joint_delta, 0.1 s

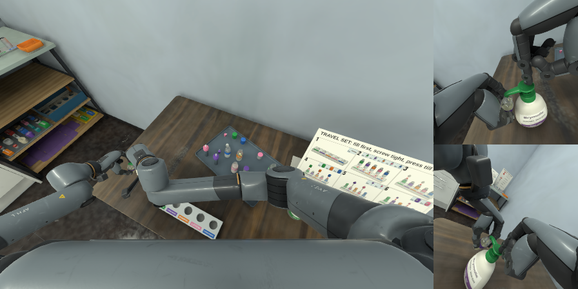R joints 42 0 -85 83 -12 -55 73, 416 289 149, 24 21 -95, 73 61 32, 0, tips 24 44 81, 24 48 124, 6 44 75, -13 40 67. L joints -23 77 -25 114 32 -10 55, 423 353 90, 6 -34 -94, -100 1 -7, 22, tips 16 -27 123, 25 -64 124, 6 -66 124, -14 -43 57. Torso joints 736. Base. Head 0 57. Camera 118 -2 727, 55 0 -84, 0 -100 0

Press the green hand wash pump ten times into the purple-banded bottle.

R503497502499512493491500t500500500i500499500m500500500r500500500 L503503498499503502500485t502480494i499510497m500509497r500500500 B500500500
